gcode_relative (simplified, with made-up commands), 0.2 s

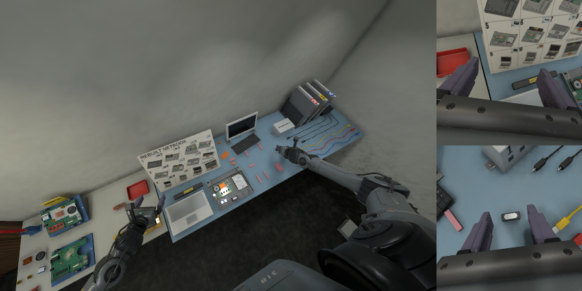R 418 -626 74, 54 -35 -76, -55 -84 0, 57. L 446 209 233, 71 -32 -63, -42 -91 0, 94. Base. Camera 217 -29 967, 41 -21 -89, -45 -89 0

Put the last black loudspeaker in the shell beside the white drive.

T1 G91 G1 X0.2 Y-0.3 Z-4.3
